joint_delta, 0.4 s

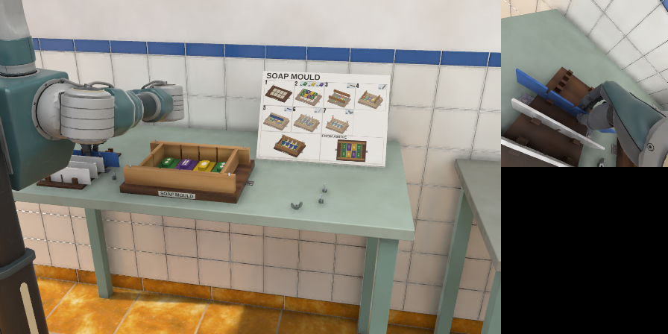R joints 78 -5 -98 94 -139 83 -90, 447 244 51, -1 0 -100, 97 26 -1, 1, tips 15 38 125, 24 54 126, 6 54 126, -10 40 66, -21 39 60. Torso joints 703. Base. Camera -636 -881 669, 81 41 -42, 45 -89 -1

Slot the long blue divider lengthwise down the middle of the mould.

R500500505502501504497499t501513496i498493498m500496498r500500497l501500498 B500500500
